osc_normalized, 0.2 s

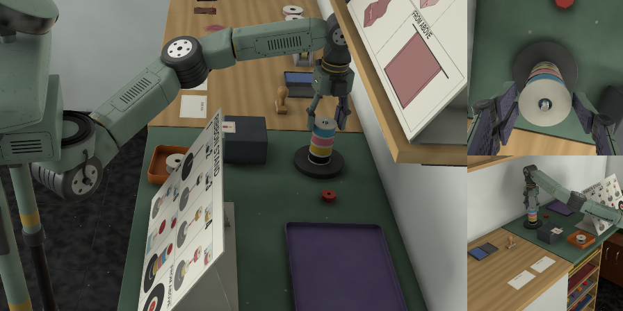R 842 121 132, 0 0 -100, -100 -8 0, 65. Base. Camera 339 -1027 910, 19 79 -59, 98 -19 5

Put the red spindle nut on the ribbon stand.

[0.000, 0.001, 0.053, 0.000, 0.000, 0.000, -0.19, 0.000, 0.000, 0.000]
